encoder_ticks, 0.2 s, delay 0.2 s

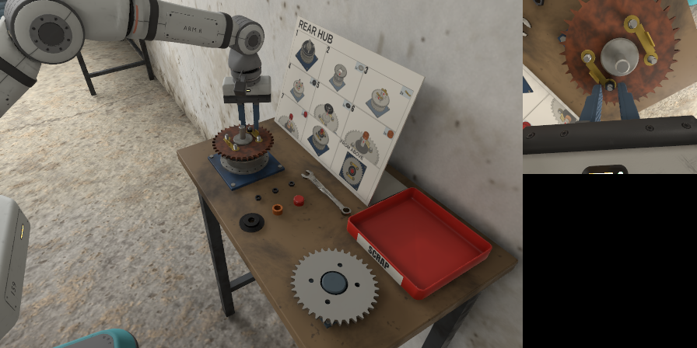R joints -13 51 60 0 68 125, 735 163 97, 0 0 -100, -93 38 0, 21. Torso joints 483. Base. Camera 498 -594 605, 25 72 -65, 93 -36 -4
1895,2634,2732,2052,2826,3476,21,483,0,0,2048

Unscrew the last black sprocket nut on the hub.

1895,2635,2734,2052,2824,3476,0,483,0,0,2048
